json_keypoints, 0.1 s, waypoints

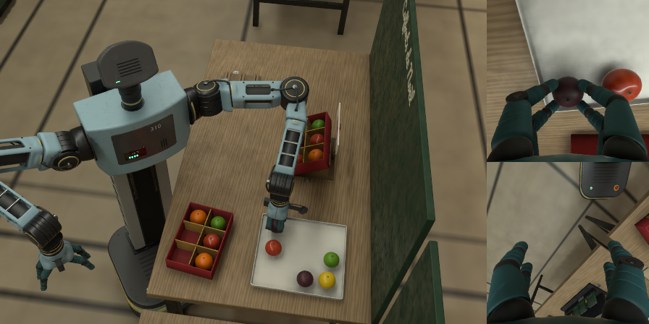R 387 -351 238, 0 0 -100, 0 100 0, 112, tips 19 -66 131, 19 66 131, -19 66 131, -19 -66 131. L 426 306 46, 0 0 -100, 71 -71 0, 26, tips 19 21 130, 19 -21 131, -19 -21 131, -19 22 131. Base. Camera 1198 -250 1581, -54 30 -79, 47 88 1
{"right": {"points": [386.9, -351.0, 358.2, 386.6, -416.8, 238.1, 386.8, -285.1, 238.2], "thumb": [18.6, -65.9, 131.2], "index": [18.6, 65.8, 131.2], "middle": [-18.6, 65.8, 131.2], "ring": [-18.6, -65.7, 131.2]}, "left": {"points": [426.4, 306.2, 166.1, 442.6, 290.0, 46.1, 410.1, 322.4, 46.1], "thumb": [18.8, 20.9, 130.5], "index": [18.6, -21.1, 130.8], "middle": [-18.6, -21.0, 130.7], "ring": [-18.6, 21.6, 130.8]}, "base": [0.0, 0.0, 0.000]}

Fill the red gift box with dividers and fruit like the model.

{"right": {"points": [386.7, -351.8, 357.8, 386.5, -417.6, 237.8, 386.8, -285.9, 237.9], "index": [18.6, 65.7, 131.2], "middle": [-18.6, 65.7, 131.2]}, "left": {"points": [427.1, 304.1, 199.6, 436.8, 293.1, 79.5, 415.2, 314.9, 79.7], "thumb": [18.7, 16.5, 129.0], "index": [18.6, -14.0, 128.8], "middle": [-18.6, -15.9, 129.5], "ring": [-18.6, 14.7, 129.0]}, "base": [0.1, 0.3, -0.001]}
